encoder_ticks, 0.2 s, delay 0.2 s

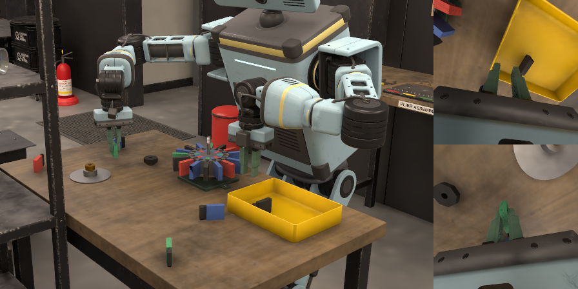R joints 103 65 -91 115 82 -83 -21, 434 -323 51, 0 0 -100, 95 -31 0, 11. L joints 105 51 -85 137 86 -93 99, 334 186 106, 0 0 -100, -23 97 0, 22. Torso joints 444. Base. Camera 1363 1268 682, -61 -72 -32, -77 64 2
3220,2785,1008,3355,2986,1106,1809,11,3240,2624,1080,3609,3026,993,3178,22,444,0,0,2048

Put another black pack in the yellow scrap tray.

3218,2784,1007,3354,2985,1108,1809,0,3251,2364,1083,3480,3034,969,3588,22,445,0,0,2048
